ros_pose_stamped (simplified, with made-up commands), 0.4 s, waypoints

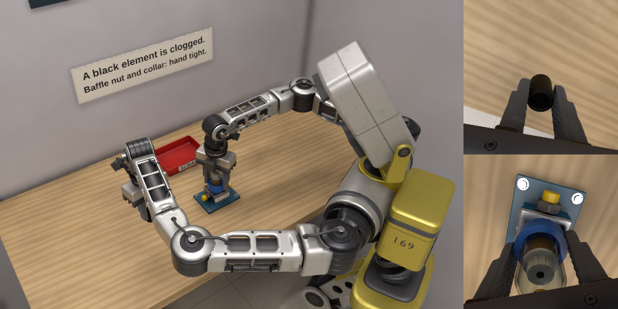R 492 14 71, 0 0 -100, -100 -10 0, 53. L 539 262 137, 0 0 -100, -19 -98 0, 25. Base. Camera -87 854 1047, 40 -65 -65, -85 -53 1
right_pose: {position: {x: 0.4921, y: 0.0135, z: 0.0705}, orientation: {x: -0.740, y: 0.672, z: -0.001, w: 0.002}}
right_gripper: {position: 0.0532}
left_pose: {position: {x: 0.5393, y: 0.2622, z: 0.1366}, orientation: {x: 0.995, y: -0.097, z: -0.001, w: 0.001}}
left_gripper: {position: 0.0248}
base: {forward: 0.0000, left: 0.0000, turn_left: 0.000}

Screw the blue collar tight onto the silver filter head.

right_pose: {position: {x: 0.4923, y: 0.0136, z: 0.0684}, orientation: {x: -0.339, y: 0.941, z: -0.001, w: 0.001}}
right_gripper: {position: 0.0433}
left_pose: {position: {x: 0.5395, y: 0.2622, z: 0.1369}, orientation: {x: 0.995, y: -0.097, z: -0.001, w: 0.001}}
left_gripper: {position: 0.0190}
